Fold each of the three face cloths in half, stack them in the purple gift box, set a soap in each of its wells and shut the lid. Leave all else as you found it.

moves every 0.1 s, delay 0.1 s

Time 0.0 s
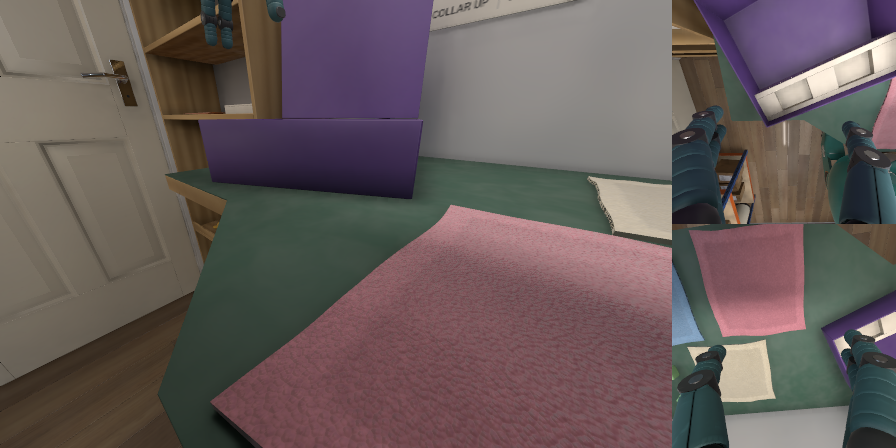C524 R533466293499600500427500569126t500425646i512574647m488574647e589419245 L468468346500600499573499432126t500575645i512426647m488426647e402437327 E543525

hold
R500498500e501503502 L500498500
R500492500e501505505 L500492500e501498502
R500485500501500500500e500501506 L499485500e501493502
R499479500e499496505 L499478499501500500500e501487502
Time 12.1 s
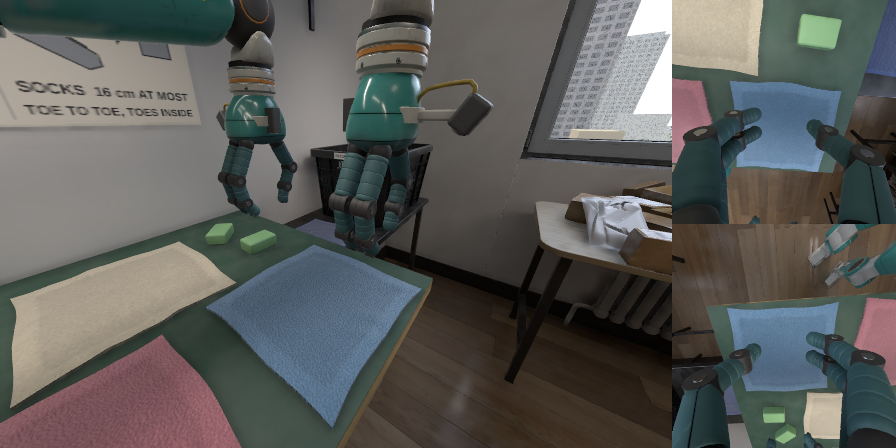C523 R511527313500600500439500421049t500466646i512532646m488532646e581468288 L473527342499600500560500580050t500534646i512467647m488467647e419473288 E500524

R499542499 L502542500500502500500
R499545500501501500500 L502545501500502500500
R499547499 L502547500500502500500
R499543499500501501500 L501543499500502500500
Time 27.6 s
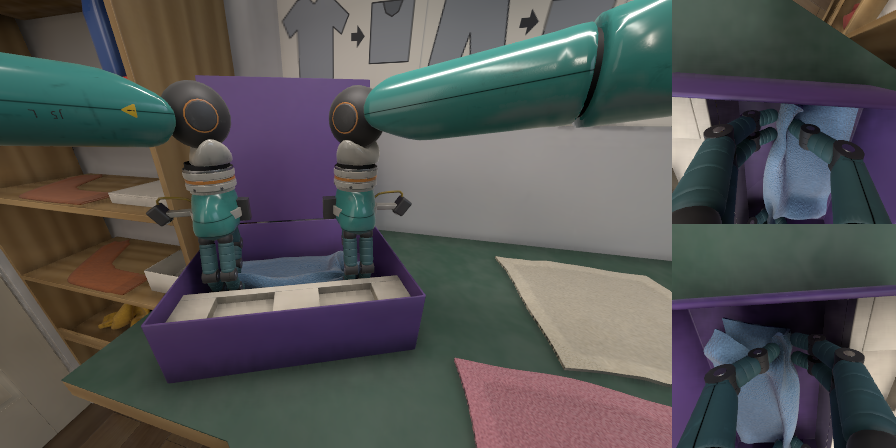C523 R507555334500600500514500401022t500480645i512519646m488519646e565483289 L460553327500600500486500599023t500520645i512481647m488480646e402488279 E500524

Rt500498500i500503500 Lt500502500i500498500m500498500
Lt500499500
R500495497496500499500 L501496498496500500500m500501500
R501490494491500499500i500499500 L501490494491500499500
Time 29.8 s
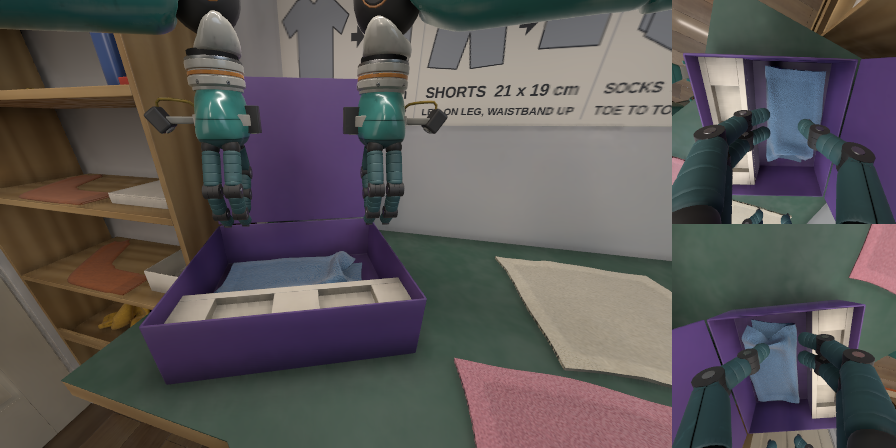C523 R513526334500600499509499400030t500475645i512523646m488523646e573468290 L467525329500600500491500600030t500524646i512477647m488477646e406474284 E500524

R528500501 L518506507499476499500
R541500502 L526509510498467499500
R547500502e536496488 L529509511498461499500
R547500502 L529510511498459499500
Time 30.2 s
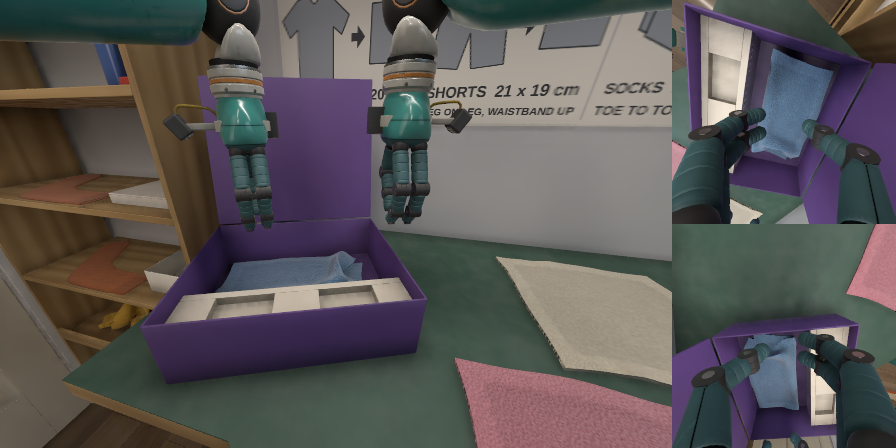C523 R526526334500600500509500400030t500475645i512523646m488523646e586468286 L475528332501600498455503589041t500530646i512471647m488472646e416476287 E500524

R545500501500500500500 L529510511498459498500
R537501501 L529511511498459497500
R527500501 L530510512499459497500
R514500501 L529510512500459498500
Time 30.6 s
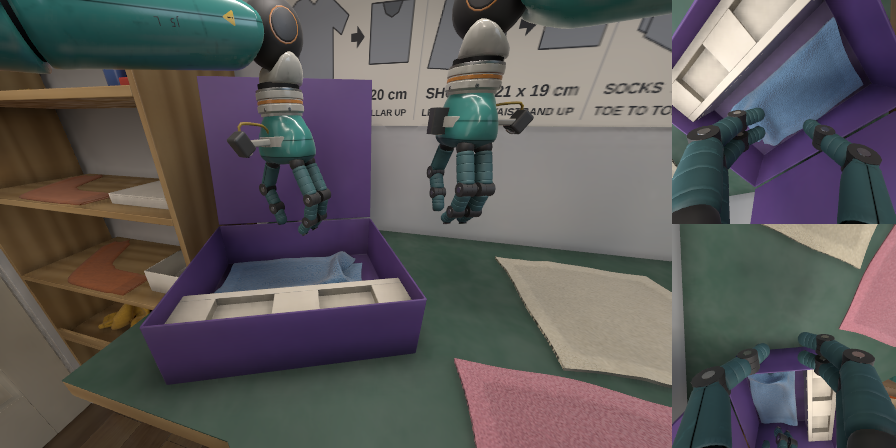C523 R544526334500600500509500400030t500475645i512523646m488523646e597467281 L488532337506600497412507547042t500530646i512471647m488471646e429479289 E500524

L528510511500460498500
L524508508500466497500
L519506507500473497500
L511504504500484499500
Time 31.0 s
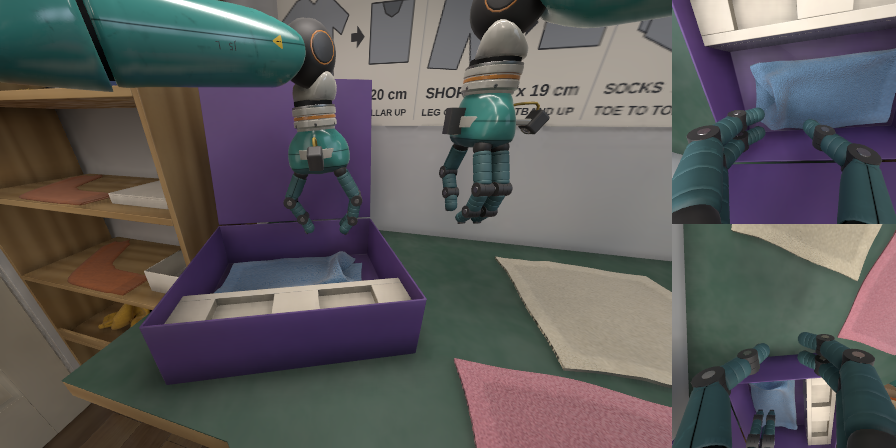C523 R546526334500600500509500400030t500475645i512523646m488523646e597467281 L499536341510600500401510495042t500530646i512471647m488471646e438481290 E500524

hold
hold
hold
hold
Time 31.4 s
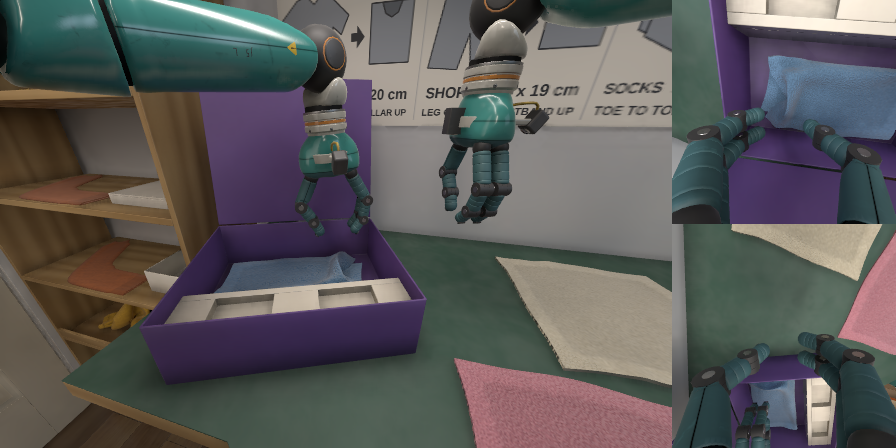C523 R546526334500600500509500400030t500475645i512523646m488523646e597467281 L501536342510599501402510486042t500530646i512471647m488471646e440481290 E500524

hold
L499500500
hold
hold
hold
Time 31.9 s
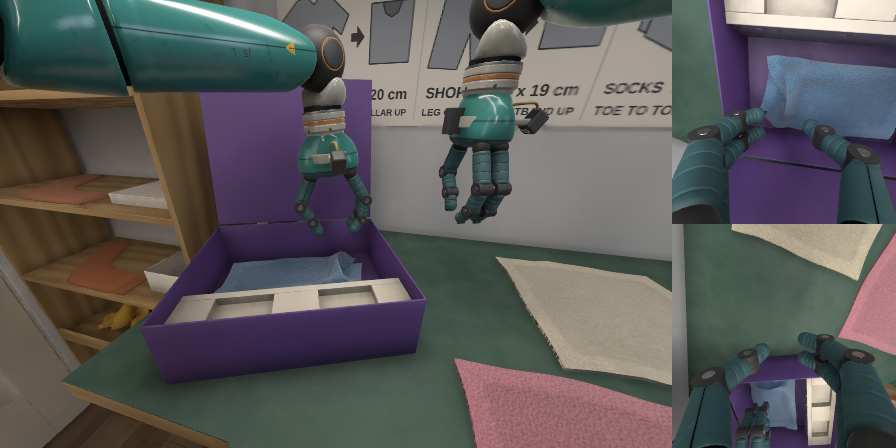C523 R546526334500600500509500400030t500475645i512523646m488523646e597467281 L501537342510599501402510486042t500530646i512471647m488471646e439481290 E500524

L501511498500501502500
L501522496500502503500
L502528495499502504500
L502527496499502504500
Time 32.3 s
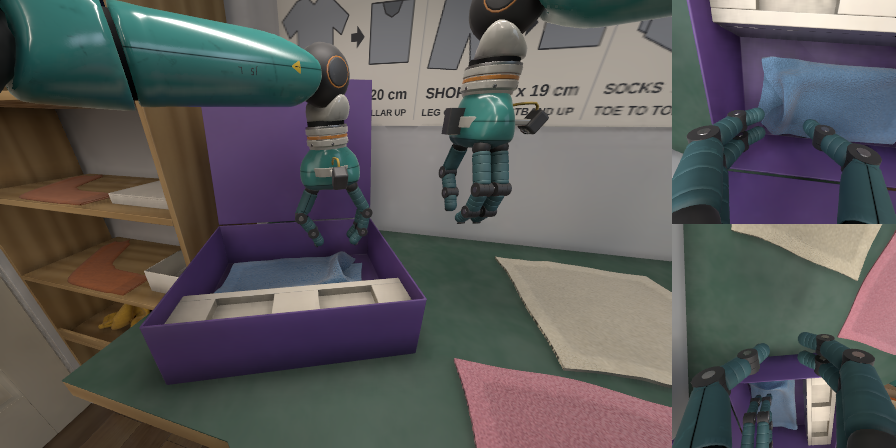C523 R546526334500600500509500400030t500475645i512523646m488523646e597467281 L501544341506600500401506488042t500530646i512471647m488471646e442484289 E500524

L502524498500502503500
L501522499
L500519499
L500515499
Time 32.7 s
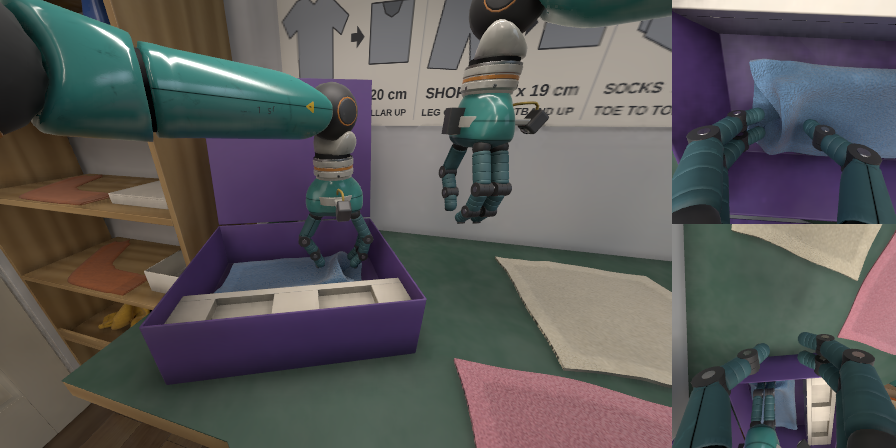C523 R546526334500600500509500400030t500475645i512523646m488523646e597467281 L502554340504600500401504490042t500530646i512471647m488471646e445488288 E500524

L500509500
hold
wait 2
Lt500495500i500505500m500505500
hold
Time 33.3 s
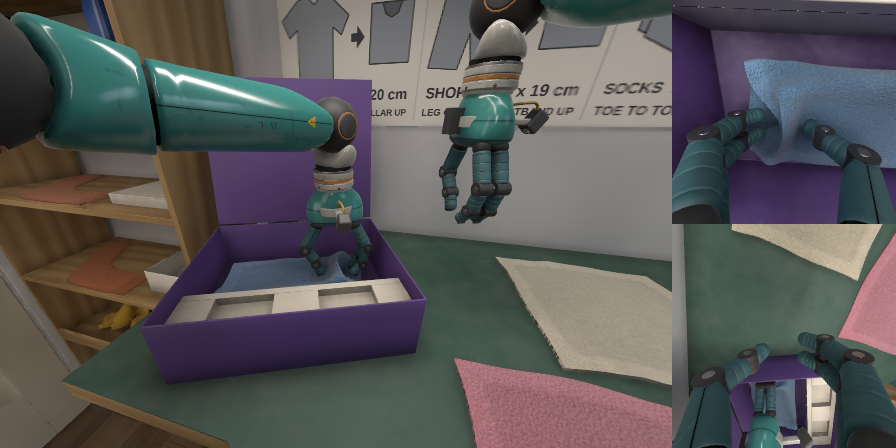C523 R546526334500600500509500400030t500475645i512523646m488523646e597467281 L502556340504600500401504490042t500530646i512471647m488471646e445489287 E500524

Lt500495500i500505500m500505500
Lt500495500i500505500m500505500
Lt500495500i500505500m500505500
Lt500495500i500505500m500505500
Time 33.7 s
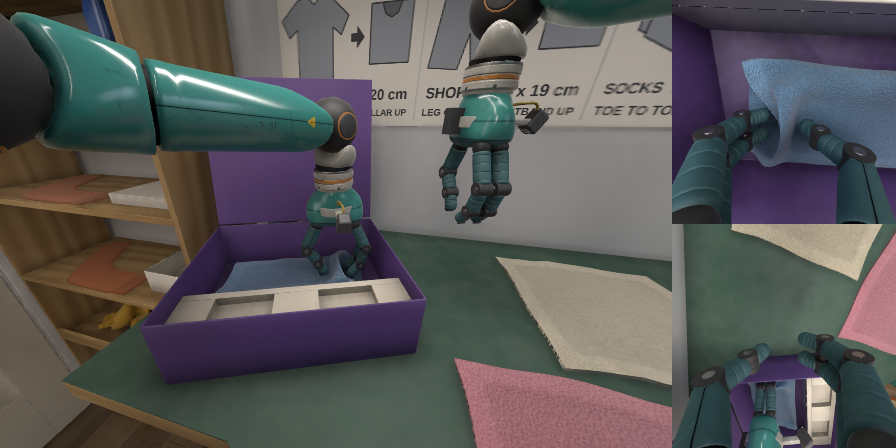C523 R546526334500600500509500400030t500475645i512523646m488523646e597467281 L502556340504600500401504490029t500524646i512477647m488478646e445489287 E500524

Lt500495500i500505500m500505500
Lt500494500i500505500m500505500
Lt500494500i500505500m500505500
Lt500494500i500505500m500505500
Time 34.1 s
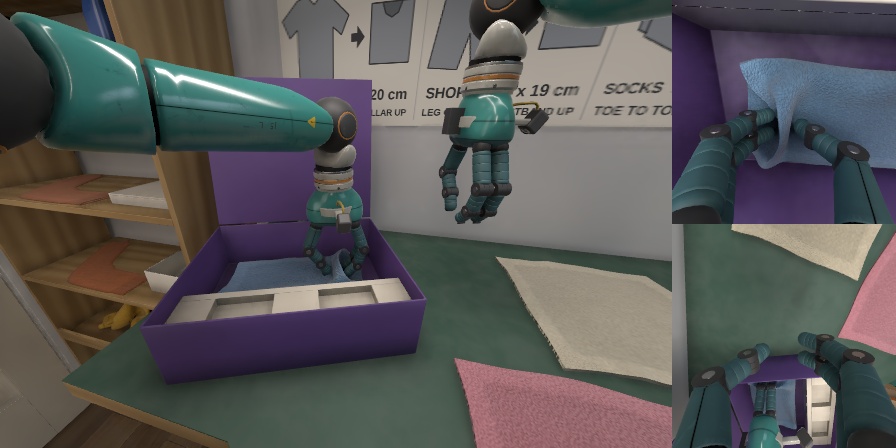C523 R546526334500600500509500400030t500475645i512523646m488523646e597467281 L502556340504600500401504490018t500518646i512483647m488483647e445489287 E500524

Lt500494500i500505500m500505500
Lt500494500i500505500m500505500
Lt500494500i500506500m500505500
Lt500493499i500506500m500505500
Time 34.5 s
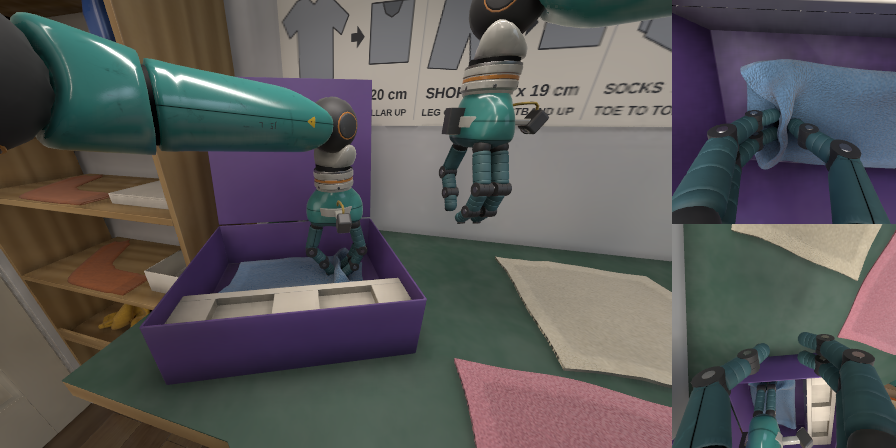C523 R546526334500600500509500400030t500475645i512523646m488523646e597467281 L502556340504600500401504490006t500512646i512489647m488489647e445489287 E500524

Lt500493499i500506500m500505500
Lt500495499i500507499m500506499
Lt500498499i500508499m500507499
Li500509498m500508499
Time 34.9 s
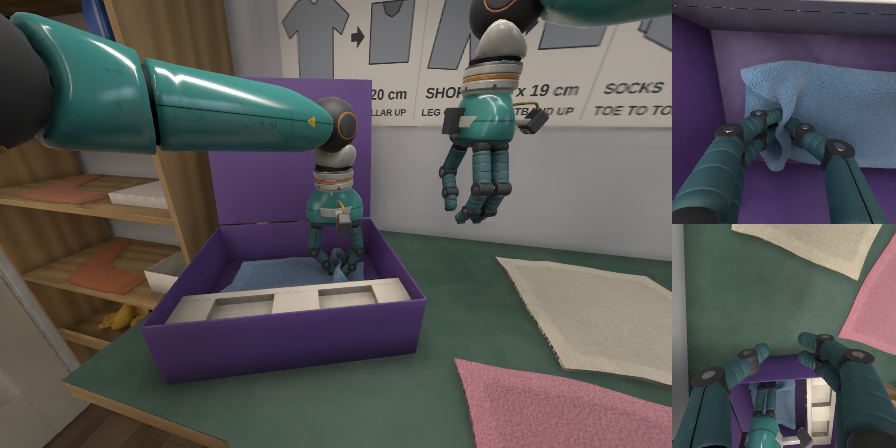C523 R546526334500600500509500400030t500475645i512523646m488523646e597467281 L502556340504600500401504490001t500510647i512492648m488492648e445489287 E500524

Li500504498m500508499
Lt500489496i500507497m500506497
Lt500480491i500514493m500512493
Lt500473485i500520489m500518489
Lt500472484i500522488m500520489
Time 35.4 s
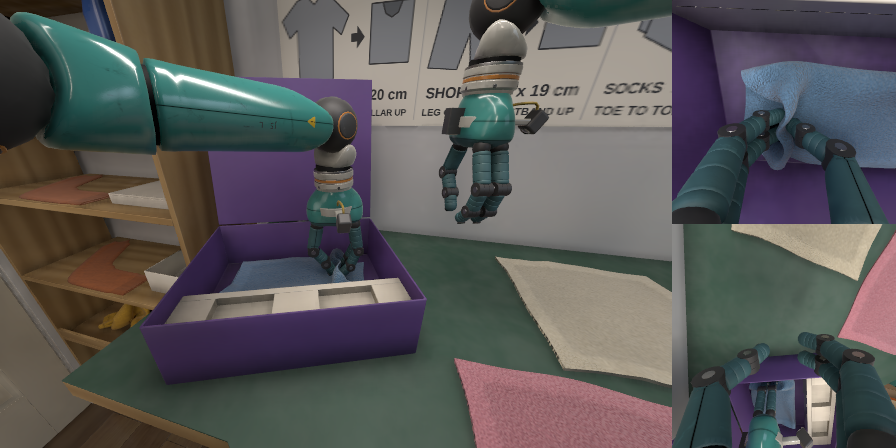C523 R546526334500600500509500400030t500475645i512523646m488523646e597467281 L502556340504600500401504490000t500509646i512494647m488494647e445489287 E500524

Li500521489
Lt500474485
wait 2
L499495499501500494500
L498489498502500488500
L496486498502500484500
L497486497502500484500
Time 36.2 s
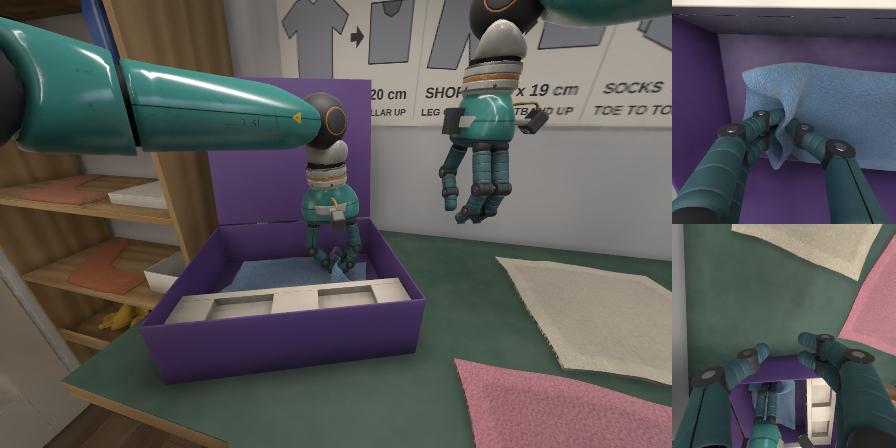C523 R546526334500600500509500400030t500475645i512523646m488523646e597467281 L501553339515599502402515490000t500509646i512494647m488494647e434491287 E500524

L498486497502500484500
L499487498501500486500
L499492499500500491500
hold
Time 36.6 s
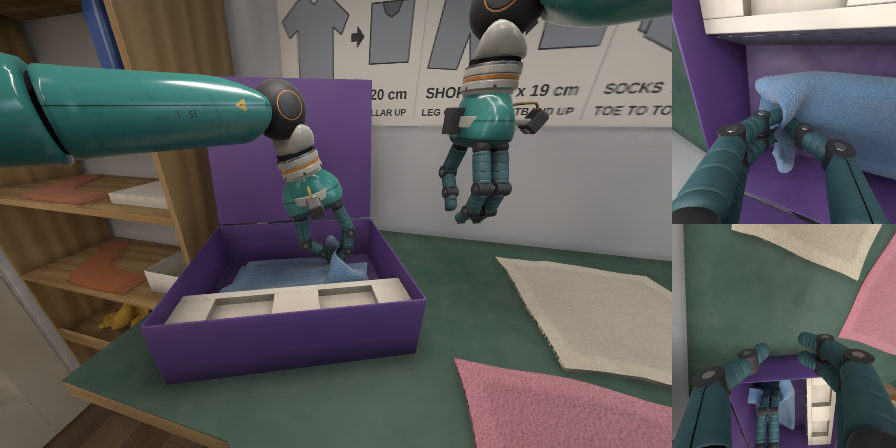C523 R546526334500600500509500400030t500475645i512523646m488523646e597467281 L501547338536593504407536490000t500509646i512494647m488494647e424494285 E500524

hold
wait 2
Lt500475486m500519490
Lt500485491i500510494m500509494
Lt500506498i500490499m500490499
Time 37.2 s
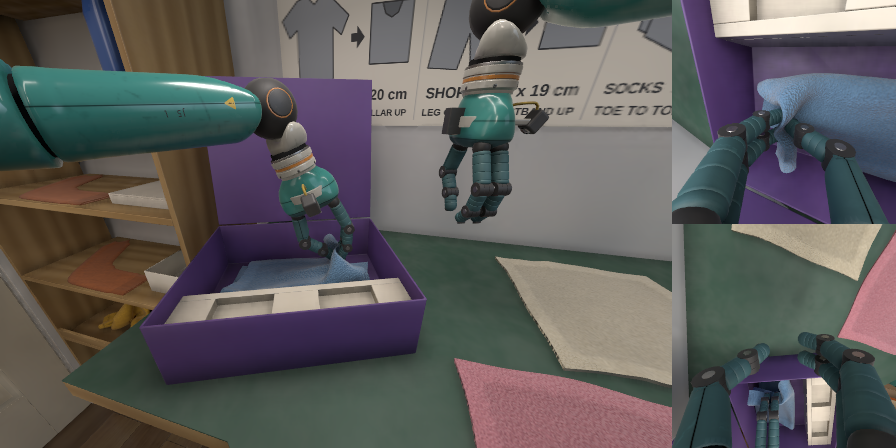C523 R546526334500600500509500400030t500475645i512523646m488523646e597467281 L501547338537593503408537490000t500509646i512494647m488494647e424494285 E500524

Lt500520499i500483499m500483499
Lt500524500i500476500m500479500
Lt500519501i500481500m500481500
Lt500508500i500490500m500489500
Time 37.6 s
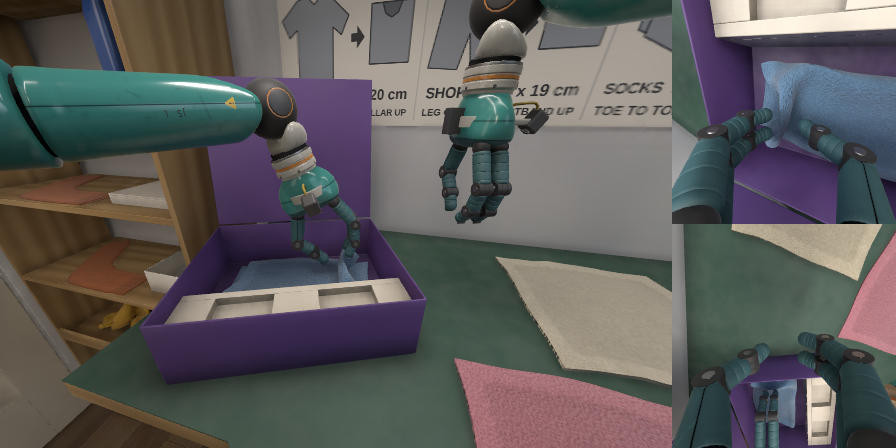C523 R546526334500600500509500400030t500475645i512523646m488523646e597467281 L501547338537593503408537490040t500530645i512473647m488474646e424494285 E500524

Lt500501500m500496500
L500499500
L499492499500500504500
L497484499500500507500
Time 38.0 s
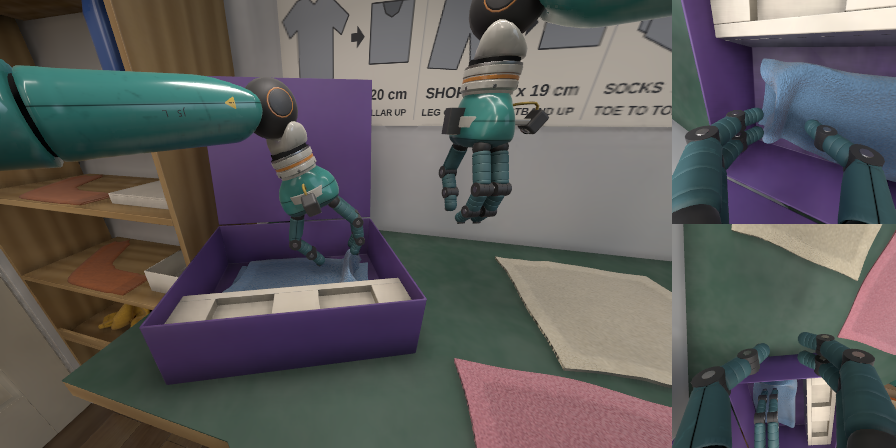C523 R546526334500600500509500400030t500475645i512523646m488523646e597467281 L501546338535593503407536490045t500532645i512470646m488470646e424493285 E500524

L497479498499500509500
L496479497498500510500
L497479498498500510500
L497480499499500509500
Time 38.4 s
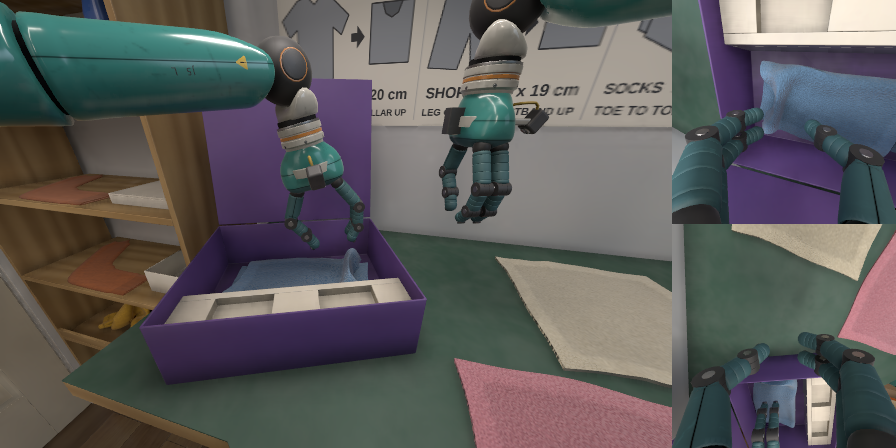C523 R546526334500600500509500400030t500475645i512523646m488523646e597467281 L499537337522598502403522490045t500532645i512470646m488470646e427485288 E500524

L498488499
hold
hold
hold
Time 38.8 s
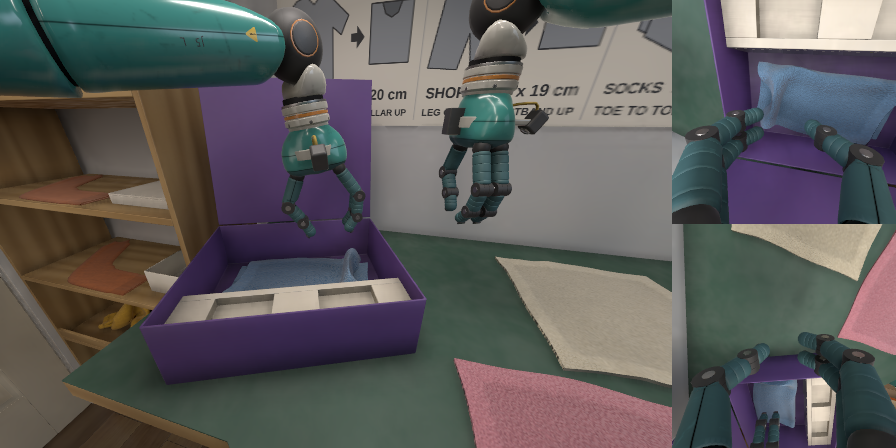C523 R546526334500600500509500400030t500475645i512523646m488523646e597467281 L498534337517598502402518490045t500532645i512470646m488470646e429482289 E500524

L502512502499500506500t500505500i500495500m500495500
L504525504498500511500t500513500i500487500m500487500
L505531505498500512500t500521500i500479500m500479500
L503530504499500510500t500517500i500482500m500482500
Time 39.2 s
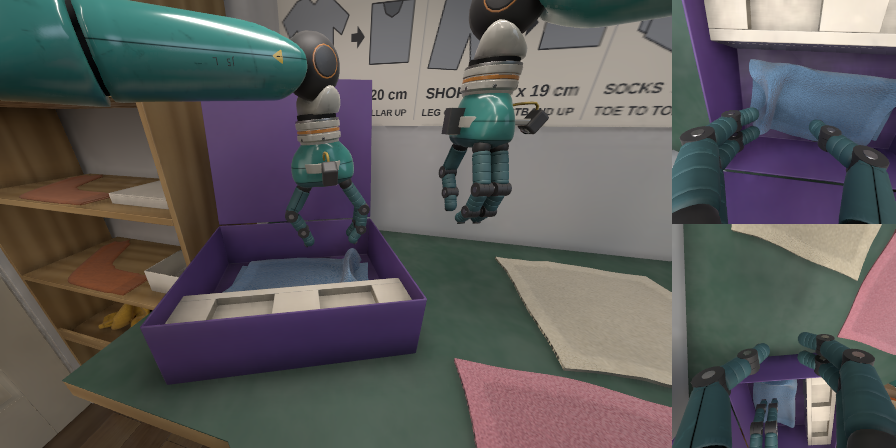C523 R546526334500600500509500400030t500475645i512523646m488523646e597467281 L499543338505600500401505490069t500544645i512458647m488458647e438483289 E500524

L501528502500500506500m500489500
L499524500t500504500
L493518499
L488512499
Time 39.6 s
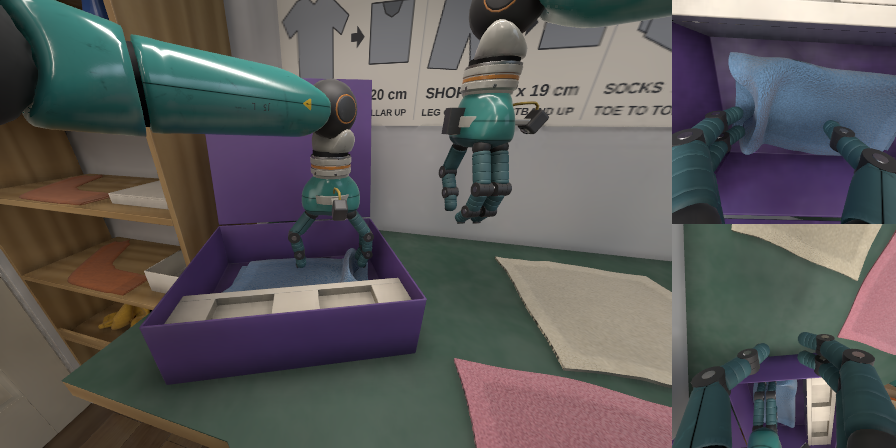C523 R546526334500600500509500400030t500475645i512523646m488523646e597467281 L498553339500600500401500490089t500554645i512447647m488447647e442487288 E500524

L485508499
L486506498
L491508499
L497509500
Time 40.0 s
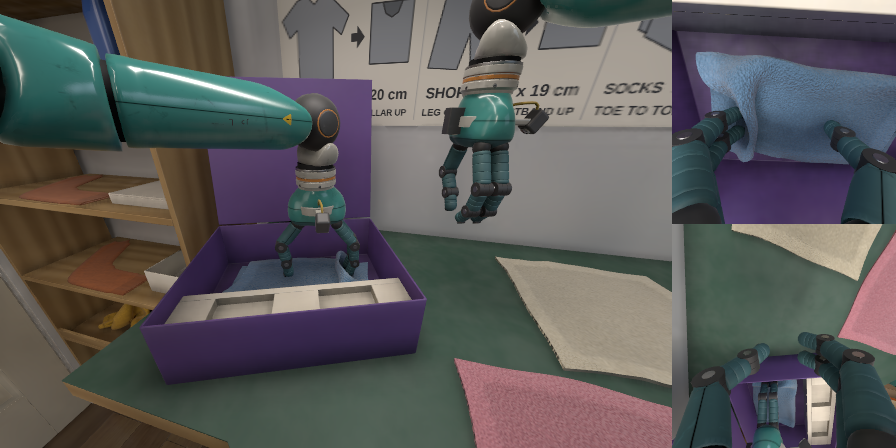C523 R546526334500600500509500400030t500475645i512523646m488523646e597467281 L493556338500600500401500490090t500554645i512447647m488447647e437489288 E500524

L499507500
hold
hold
L502503500t500503500i500497500m500498500
L505503500t500512500i500488500m500489500
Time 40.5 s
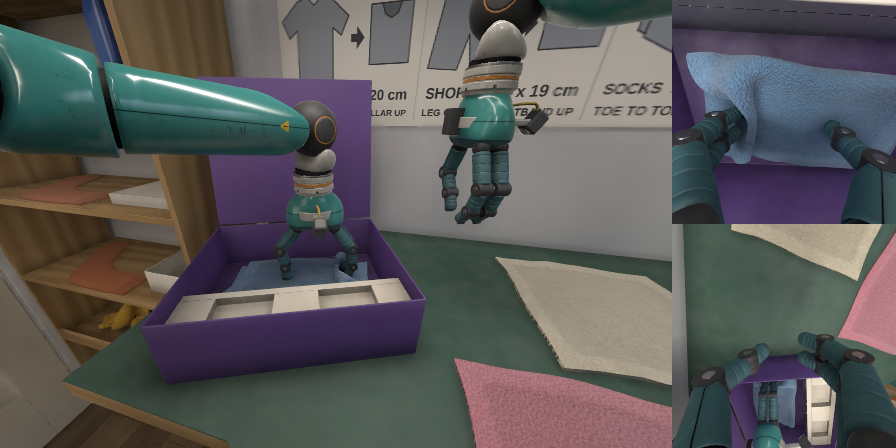C523 R546526334500600500509500400030t500475645i512523646m488523646e597467281 L493557338501600500401501490090t500554645i512447646m488446646e437490288 E500524

L507502501500500501500t500523498i500481500m500482500
L506502501t500523497i500478499m500478499
L505502500t500514498m500481498
Lt500504500i500496500m500486496
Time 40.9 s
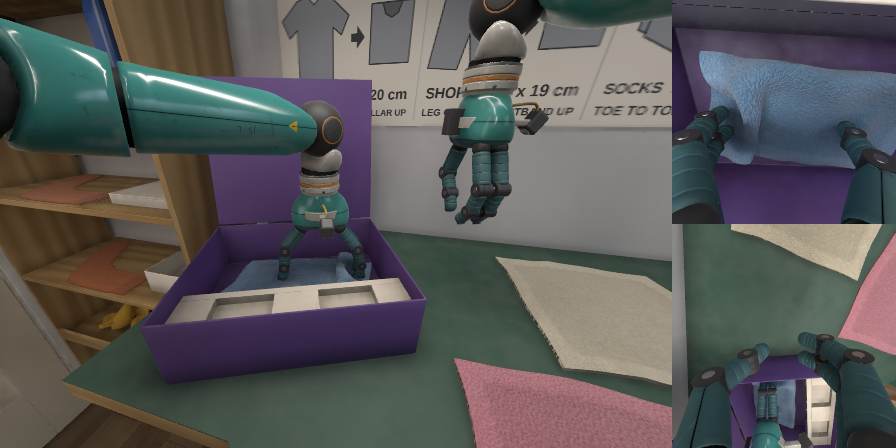C523 R546526334500600499509499400030t500475645i512523646m488523646e597467281 L495557339500600500401500490126t500576644i512425646m488426646e440490288 E500524

L501500500t500498502i500502501m500496499
Lt500496502m500505502
Lt500495502m500508503
Li500502500
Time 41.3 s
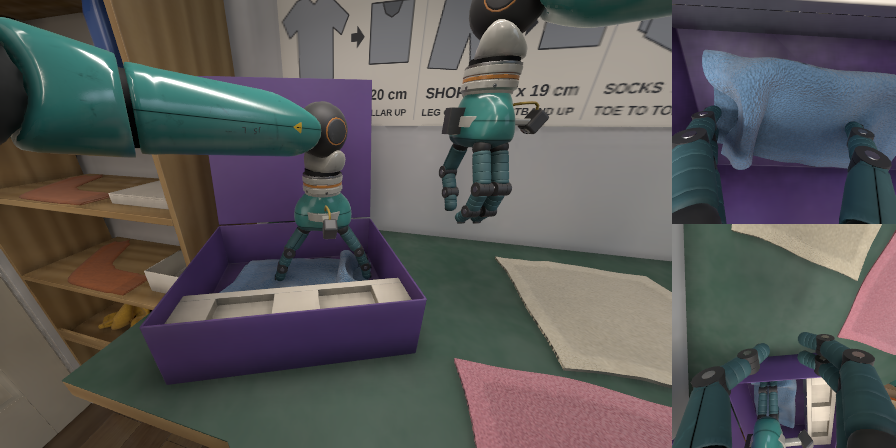C523 R546526334500600500509500400030t500475645i512523646m488523646e597467281 L496557339500600500401500490126t500577645i512425646m488422646e441489288 E500524

hold
Lt500496502
Lm500501500
Rt500492500i500508500m500509500 L501495500t500491501i500508500m500509500
Rt500490500i500510500m500510500 L501481501t500487500i500513500m500513500
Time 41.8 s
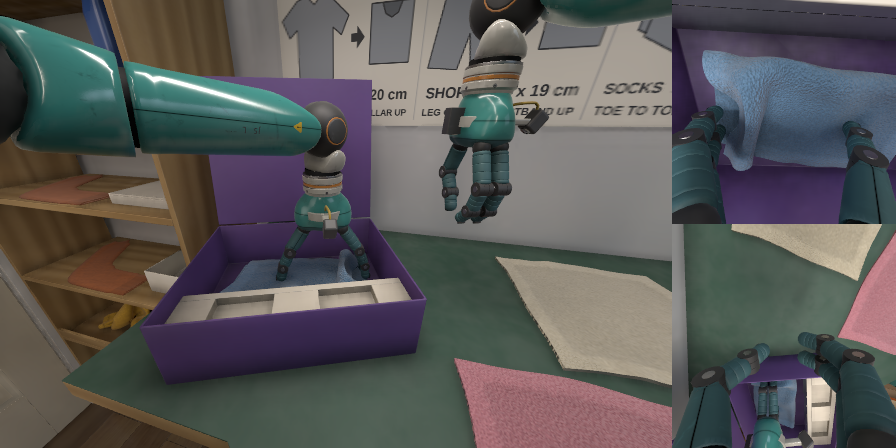C523 R546526334500600500509500400031t500475645i512524646m488523646e597467281 L496557338499600500401499490126t500575646i512427646m488426647e441489288 E500524

Rt500492500i500508500 L500467501i500512500m500511499
L500459500t500492499i500511500m500510499
R499500499 L500457499500503500500t500494500i500512500m500511500
R497500499 L497456497500510500500t500494500i500512500m500512500
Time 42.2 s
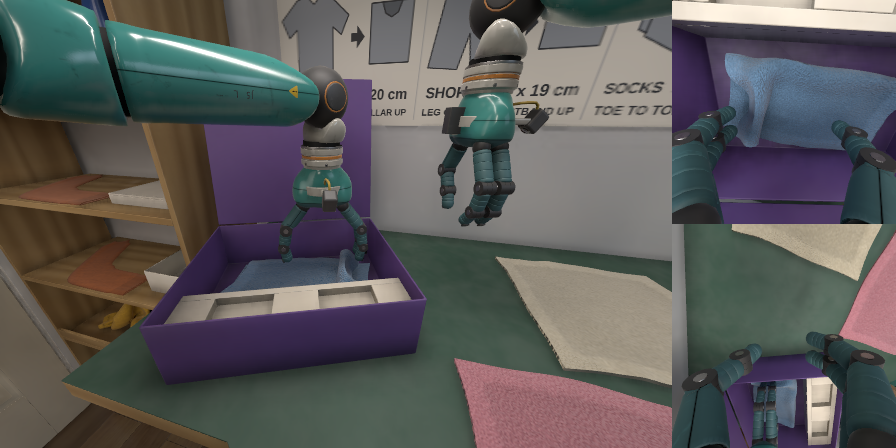C523 R546526334500600500509500400049t500466645i512533647m488533646e597467281 L496543338500600500400500490102t500561646i512443647m488442646e438481290 E500524

R493500498 L494463493499520500500t500494500i500512500m500512500
R488500497500499500500 L490477490499532500500t500493499i500512500m500512500
R485500496 L488489487500540500500t500492499i500512500m500512500e479499499
R484500496 L487493486500544500500t500491500i500511500m500512500
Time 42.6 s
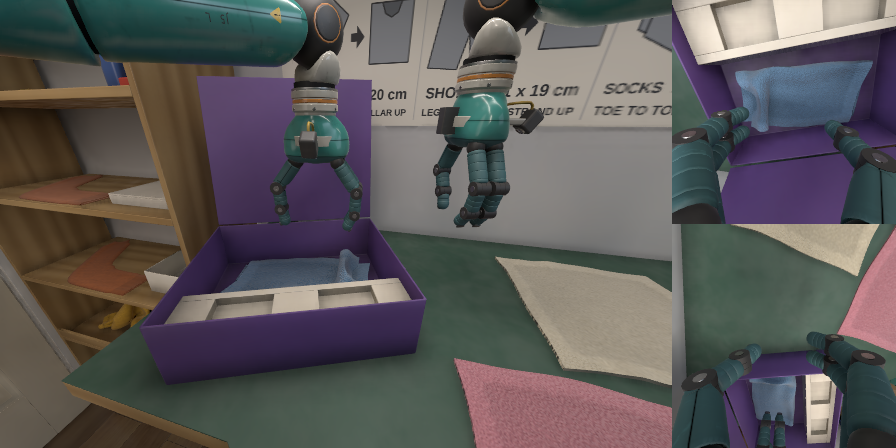C523 R542526333500600500510500401050t500466645i512533647m488533646e595468282 L493530335500600500404500526078t500553646i512458647m488457647e430476290 E500524

R484500496500499500500 L487494486500544500500t500491500i500505500m500505500
R484500496 L487494486500544500500t500491500i500504500m500505500
R485500496500499500500 L487495486499543501500t500491500
R485500495 L488495487499541501500t500498500i500503500
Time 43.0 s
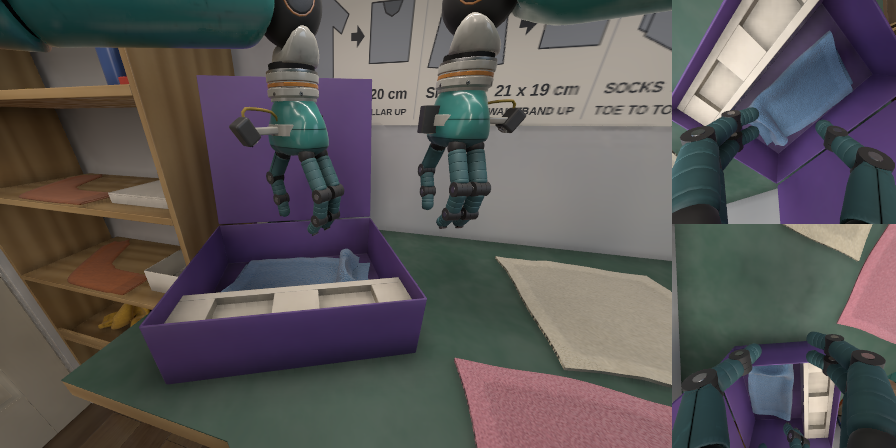C523 R535526332500600500511500401050t500466645i512533647m488533646e591468284 L487527329500600501440500580059t500542645i512465647m488465647e421475289 E500524

R487500496500499500500 L490495489500536500500t500488498i500511498m500511498
R489501497e494497503 L492496491500529500500t500495500i500501500m500501500
R493501498 L495497494500519500500t500492499i500504499m500504499
Lt500501501i500495501m500495501
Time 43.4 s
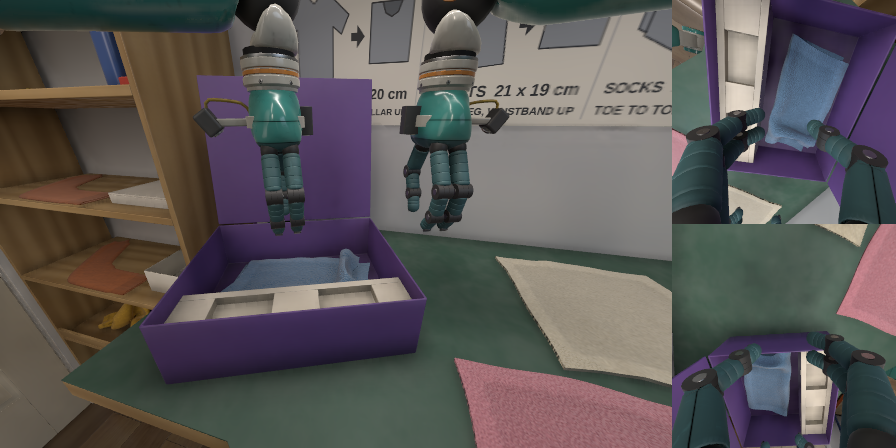C523 R530526330500600500512500401050t500466645i512533647m488533646e589467285 L483525324500600500484500599045t500533645i512471646m488471646e416473288 E500524

R500500500 L500500500500502500500
hold
hold
B500499498
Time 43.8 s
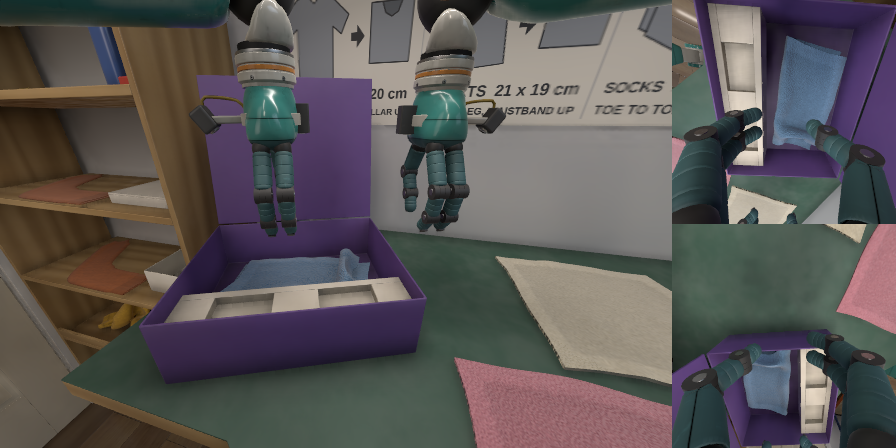C523 R530526330500600500512500401050t500466645i512533647m488533646e589467285 L482525324500600500488500599049t500534646i512467647m488467647e416473288 E500524

B500495494
B499489487
B498483479
B498477471
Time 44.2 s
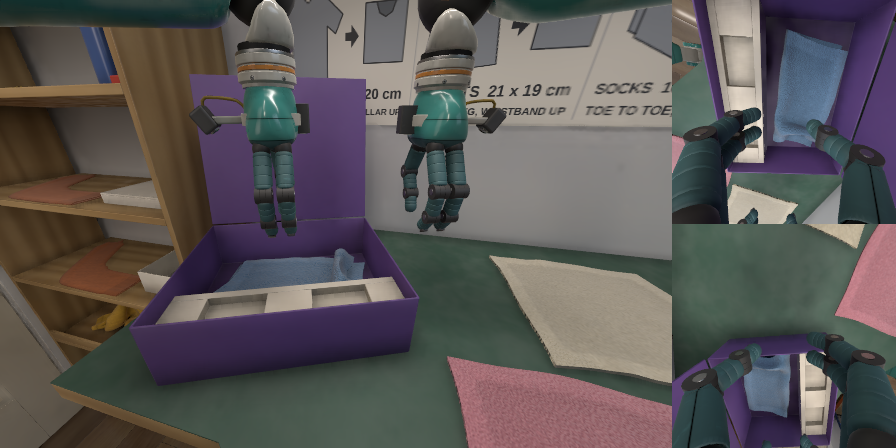C523 R530526330500600500512500401050t500466645i512533647m488533646e591467284 L482525324501600500488500599050t500534646i512467647m488467647e418473288 E500524

B498473466
B497469461
B496467458
B496465456
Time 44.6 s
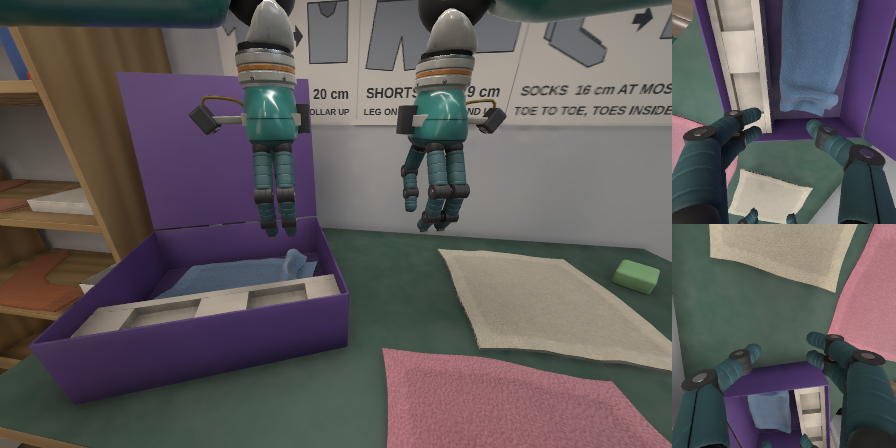C523 R530526330500600500512500401050t500466645i512533647m488533646e592467283 L482525324500600500488500599050t500534646i512467647m488467647e419473289 E500524

B496464455
B496465455
B497467457
B497469460
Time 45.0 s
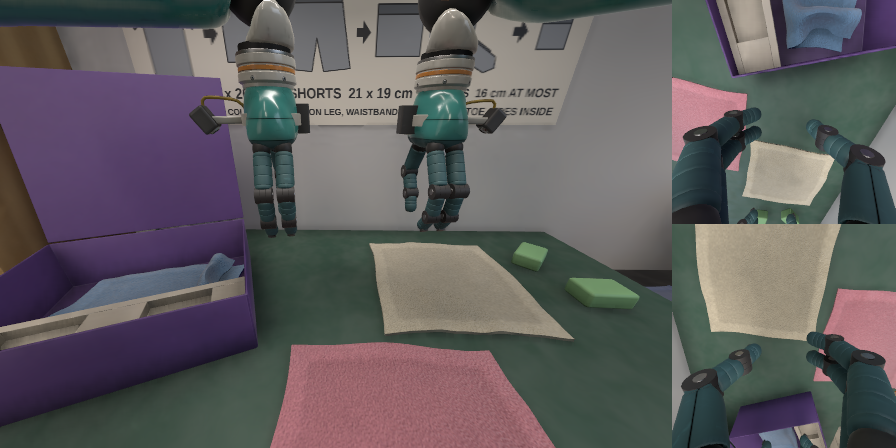C523 R530526330500600500512500401050t500466645i512533647m488533646e592467284 L482525324500600500488500599050t500534646i512467647m488467647e419473289 E500524

B497472465
L499500500 B498476470
B498481476
B499487483
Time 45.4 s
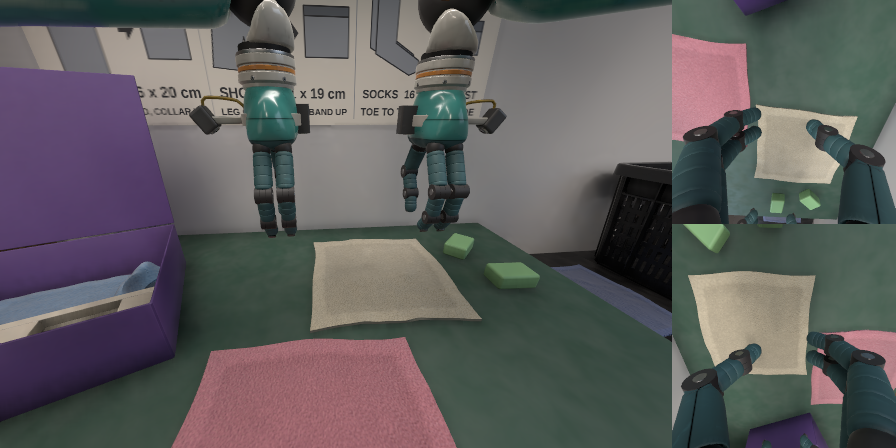C523 R530526330500600500512500401050t500466645i512533647m488533646e590467285 L482525324500600500488500599050t500534646i512467647m488467647e417473288 E500524

B499494491
hold
hold
hold
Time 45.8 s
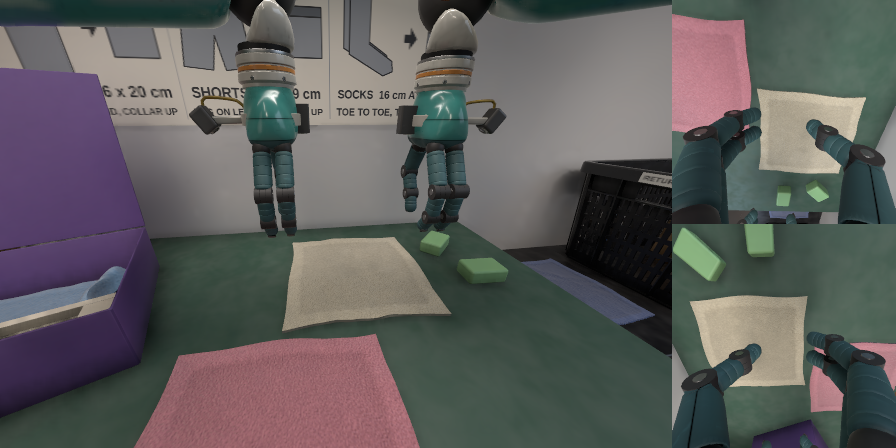C523 R530526330500600500512500401050t500466645i512533647m488533646e589467285 L482525324500600500488500599050t500534646i512467647m488467647e416473288 E500524

hold
hold
R502503513 L503503512
R504508528 L505508525
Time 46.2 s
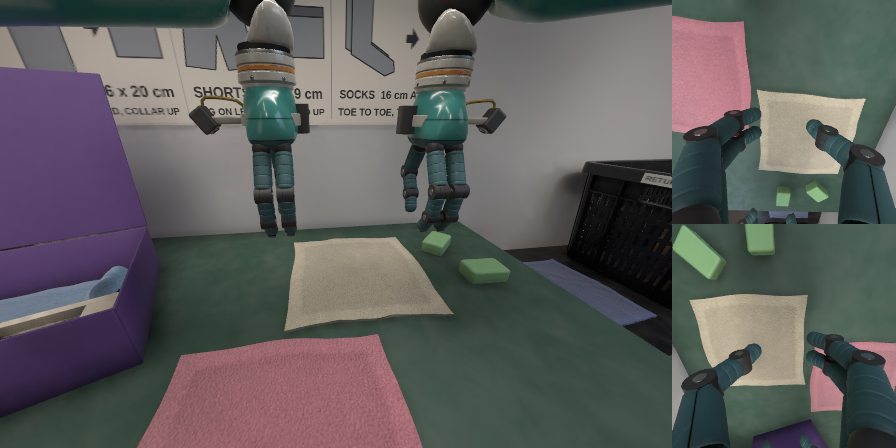C523 R530526331500600500512500401050t500466645i512533647m488533646e588467286 L482525325500600500488500599050t500534646i512467647m488467647e417473288 E500524

R506516539 L508515534
R507524543 L509523537
R506536532 L507535528500500501500
R503546517 L503545516
